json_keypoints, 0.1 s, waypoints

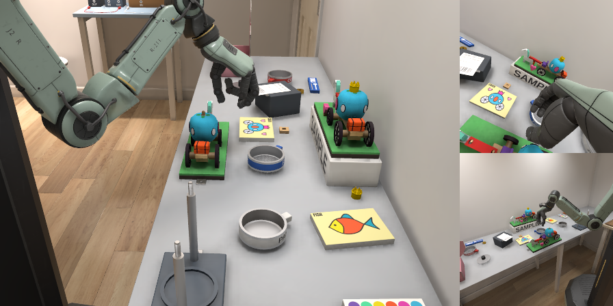R 183 543 160, -15 6 -99, 85 52 -10, 32, tips 19 31 148, 31 81 150, 9 82 150, -13 48 80. Base. Camera 802 -231 558, -55 68 -49, 78 63 0
{"arm": {"points": [200.7, 536.0, 278.6, 160.9, 529.1, 162.7, 204.8, 556.4, 157.6], "thumb": [19.1, 30.5, 148.4], "index": [30.7, 81.1, 150.3], "middle": [8.6, 81.9, 149.9], "ring": [-13.4, 48.5, 79.5]}, "base": [0.0, 0.0, 0.000]}

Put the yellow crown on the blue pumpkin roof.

{"arm": {"points": [299.9, 522.9, 274.3, 263.2, 516.6, 157.3, 308.6, 541.9, 153.3], "thumb": [19.2, 30.4, 148.5], "index": [30.7, 81.2, 150.3], "middle": [8.6, 82.4, 149.9], "ring": [-13.3, 48.4, 78.6]}, "base": [-0.1, 0.0, 0.000]}
